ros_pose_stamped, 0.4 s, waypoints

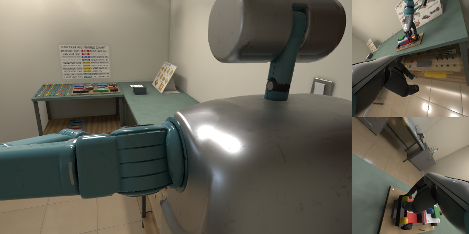R 572 -42 54, 23 -8 -97, 46 89 3, 10, tips 16 29 125, 15 65 126, 7 44 69. L 436 276 108, 0 -1 -100, -70 71 -1, 11, tips 15 -29 124, 15 -64 125, 7 -44 74. Base. Camera -263 300 600, 88 -32 -35, -33 -94 4
right_pose: {position: {x: 0.5717, y: -0.0421, z: 0.0540}, orientation: {x: 0.235, y: 0.964, z: -0.013, w: 0.122}}
right_gripper: {position: 0.0104}
right_thumb: {thumb_x: 0.0156, thumb_y: 0.0288, thumb_z: 0.1246}
right_index: {index_x: 0.0153, index_y: 0.0648, index_z: 0.1257}
right_middle: {middle_x: 0.0068, middle_y: 0.0436, middle_z: 0.0691}
left_pose: {position: {x: 0.4364, y: 0.2759, z: 0.1078}, orientation: {x: -0.379, y: 0.925, z: -0.005, w: 0.000}}
left_gripper: {position: 0.0105}
left_thumb: {thumb_x: 0.0151, thumb_y: -0.0287, thumb_z: 0.1245}
left_index: {index_x: 0.0152, index_y: -0.0645, index_z: 0.1250}
left_middle: {middle_x: 0.0066, middle_y: -0.0440, middle_z: 0.0744}
base: {forward: 0.0000, left: 0.0000, turn_left: 0.000}

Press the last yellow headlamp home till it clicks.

right_pose: {position: {x: 0.5731, y: -0.0409, z: 0.0721}, orientation: {x: 0.239, y: 0.965, z: -0.012, w: 0.108}}
right_gripper: {position: 0.0106}
right_thumb: {thumb_x: 0.0158, thumb_y: 0.0293, thumb_z: 0.1246}
right_index: {index_x: 0.0151, index_y: 0.0653, index_z: 0.1257}
right_middle: {middle_x: 0.0062, middle_y: 0.0435, middle_z: 0.0723}
left_gripper: {position: 0.0101}
left_thumb: {thumb_x: 0.0153, thumb_y: -0.0287, thumb_z: 0.1244}
left_index: {index_x: 0.0150, index_y: -0.0647, index_z: 0.1250}
base: {forward: 0.0001, left: 0.0001, turn_left: 0.000}
